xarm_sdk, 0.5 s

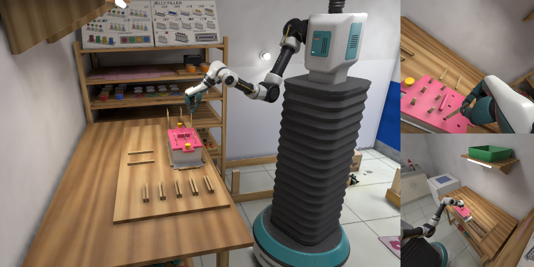R 584 -290 220, 14 -5 -99, 87 -47 14, 0, tips 16 40 124, 17 53 126, 7 45 63, -10 43 57, -21 41 52. Base. Camera 1268 723 630, -54 -74 -39, -81 59 -2
arm.set_servo_cartesian([584.0, -290.0, 220.5, 171.7, -1.3, 61.7])
arm.set_gripper_position(0)
arm.move_thumb(15.6, 40.4, 124.1)
arm.move_index(16.5, 53.0, 125.8)
arm.move_middle(6.7, 45.4, 62.7)
arm.move_ring(-9.8, 43.0, 56.5)
arm.move_little(-20.8, 40.8, 51.9)
base.move(0.0, 0.0, 0.0)

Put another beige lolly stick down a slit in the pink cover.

arm.set_servo_cartesian([584.0, -290.1, 197.1, 171.7, -1.2, 61.7])
arm.set_gripper_position(4)
arm.move_thumb(17.1, 47.8, 121.6)
arm.move_index(16.9, 46.7, 124.3)
arm.move_middle(6.7, 45.5, 62.7)
arm.move_ring(-9.9, 43.2, 56.1)
arm.move_little(-20.2, 40.7, 52.3)
base.move(-0.2, -0.1, 0.0)
